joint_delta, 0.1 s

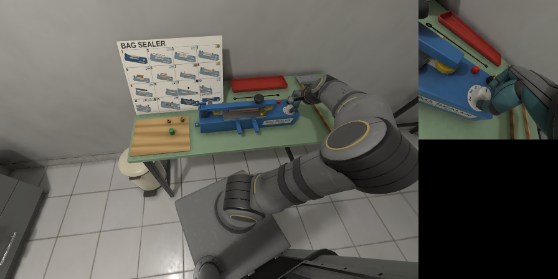R joints -54 -28 -110 109 -15 29 -20, 299 -390 867, 1 2 -100, 82 -57 -1, 10, tips 13 23 104, 13 56 105, 5 37 53. Torso joints 415. Base. Head -25 57. Camera 2 128 1374, 49 -23 -84, -42 -91 0

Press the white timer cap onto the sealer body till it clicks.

R494495491505494491501490t503527489i505474489m500500500 B500500500
